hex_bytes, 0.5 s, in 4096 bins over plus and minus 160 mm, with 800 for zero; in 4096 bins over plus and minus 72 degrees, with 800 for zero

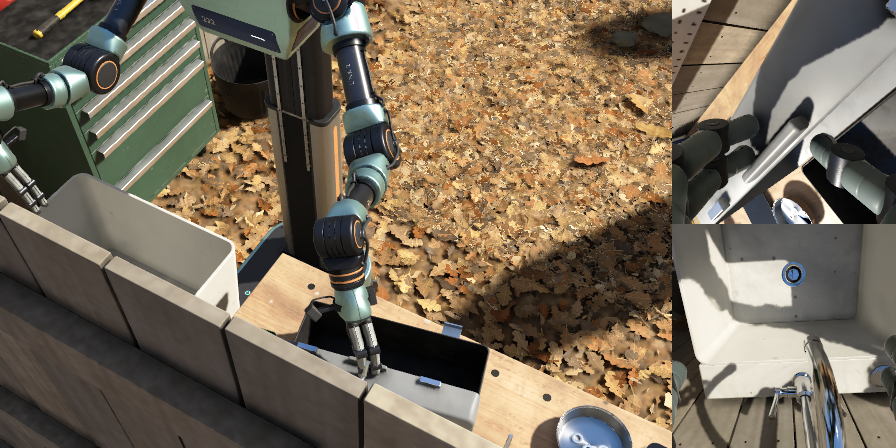R -729 1172 1077, 0 100 0, 86 0 -50, 126, tips 0 -75 146, 12 74 147, -12 74 147. L 15 1162 646, 17 81 -57, -24 59 77, 35, tips 0 26 145, 12 -25 147, -12 -27 147. Camera 2376, -2 77 64, 100 3 0

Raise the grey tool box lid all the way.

80080080080080080000080080080080080080080080080092472297284B7FD805AB68008357FF8007D27FD8007D07FD
